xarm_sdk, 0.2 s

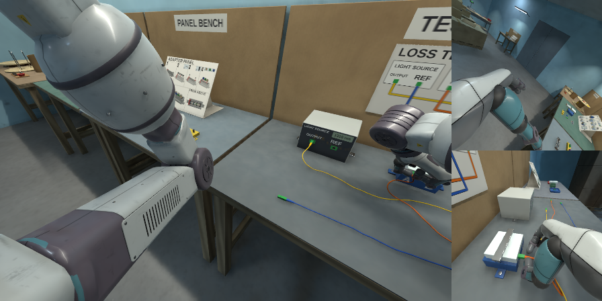R 905 -264 47, 47 -9 -88, -23 -97 -3, 3, tips 23 41 133, 27 75 135, 9 54 84. L 396 573 446, 58 70 -42, 77 -63 0, 119, tips 21 14 152, 30 -130 154, 6 -130 154. Base. Camera 255 43 446, 71 40 -58, 49 -87 0
right.set_servo_cartesian([905.5, -263.6, 47.0, -178.3, -28.7, -14.0])
right.set_gripper_position(20)
right.move_thumb(22.7, 41.1, 132.8)
right.move_index(26.6, 74.6, 135.0)
right.move_middle(9.0, 54.0, 84.1)
left.set_servo_cartesian([395.9, 573.3, 446.4, -179.9, -65.5, 50.5])
left.set_gripper_position(850)
left.move_thumb(21.3, 13.5, 151.9)
left.move_index(29.9, -129.6, 153.6)
left.move_middle(5.8, -130.1, 154.5)
base.move(0.0, 0.0, 0.0)

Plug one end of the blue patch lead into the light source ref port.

right.set_servo_cartesian([905.4, -263.6, 47.0, -178.3, -28.7, -14.0])
right.set_gripper_position(46)
right.move_thumb(23.9, 39.0, 132.8)
right.move_index(26.3, 77.8, 134.9)
right.move_middle(9.0, 54.0, 91.1)
left.set_servo_cartesian([395.7, 573.3, 446.5, -179.9, -65.5, 50.5])
base.move(0.3, 0.0, 0.0)
